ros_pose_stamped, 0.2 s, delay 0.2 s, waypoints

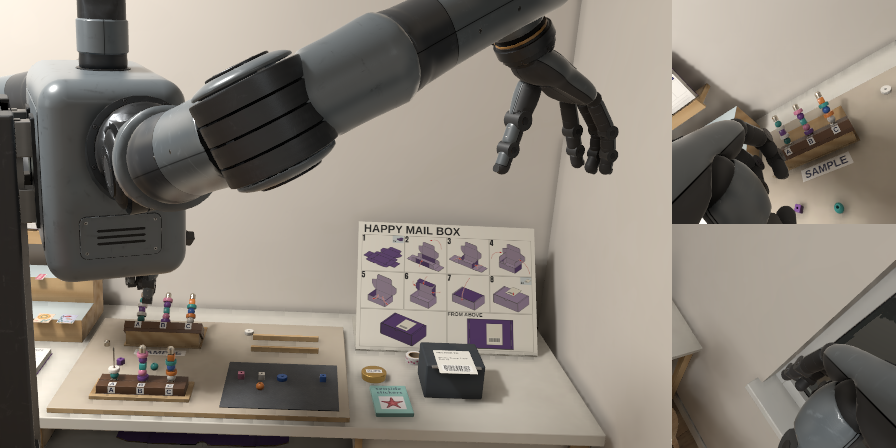R 499 -345 607, 0 0 -100, 100 0 0, 96, tips 17 -13 122, 29 106 123, 6 107 125, -18 107 121. L 175 401 182, 1 -2 -100, -13 -99 2, 14, tips 17 -25 107, 26 -67 109, 6 -44 75, -13 -40 67. Base. Camera -92 -1062 782, 40 87 -28, 91 -40 5
right_pose: {position: {x: 0.4991, y: -0.3451, z: 0.6067}, orientation: {x: -0.707, y: -0.707, z: 0.000, w: 0.000}}
right_gripper: {position: 0.0960}
right_thumb: {thumb_x: 0.0168, thumb_y: -0.0127, thumb_z: 0.1219}
right_index: {index_x: 0.0291, index_y: 0.1060, index_z: 0.1235}
right_middle: {middle_x: 0.0056, middle_y: 0.1070, middle_z: 0.1246}
right_ring: {ring_x: -0.0180, ring_y: 0.1068, ring_z: 0.1211}
left_pose: {position: {x: 0.1753, y: 0.4008, z: 0.1822}, orientation: {x: 0.998, y: -0.063, z: 0.004, w: 0.008}}
left_gripper: {position: 0.0141}
left_thumb: {thumb_x: 0.0170, thumb_y: -0.0250, thumb_z: 0.1072}
left_index: {index_x: 0.0258, index_y: -0.0674, index_z: 0.1091}
left_middle: {middle_x: 0.0056, middle_y: -0.0436, middle_z: 0.0749}
left_ring: {ring_x: -0.0131, ring_y: -0.0401, ring_z: 0.0666}
base: {forward: 0.0000, left: 0.0000, turn_left: 0.000}

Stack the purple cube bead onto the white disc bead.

right_pose: {position: {x: 0.4984, y: -0.3457, z: 0.6064}, orientation: {x: -0.707, y: -0.707, z: 0.000, w: 0.001}}
left_pose: {position: {x: 0.1589, y: 0.4318, z: 0.2047}, orientation: {x: 0.997, y: 0.083, z: 0.004, w: 0.005}}
left_gripper: {position: 0.0147}
left_thumb: {thumb_x: 0.0171, thumb_y: -0.0253, thumb_z: 0.1072}
left_index: {index_x: 0.0254, index_y: -0.0675, index_z: 0.1090}
left_middle: {middle_x: 0.0056, middle_y: -0.0434, middle_z: 0.0741}
left_ring: {ring_x: -0.0132, ring_y: -0.0402, ring_z: 0.0658}
base: {forward: -0.0002, left: 0.0000, turn_left: 0.000}
